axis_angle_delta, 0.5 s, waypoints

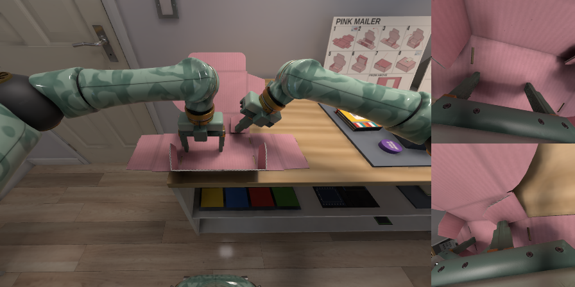R 571 -79 885, 16 50 -85, 1 -86 -51, 0. L 504 36 865, 1 0 -100, 0 -100 0, 95. Base. Head 0 49. Camera 218 0 1209, 66 0 -75, 0 -100 0

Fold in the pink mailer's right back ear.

right position: 0.2 0.0 -0.2; rotation: 0.98 -0.12 -0.15 0.3; gripper: 0.0
left position: 0.0 0.0 -0.8; rotation: -0.43 0.90 0.05 0.6; gripper: 9.5
base: 0.0 0.0 0.0
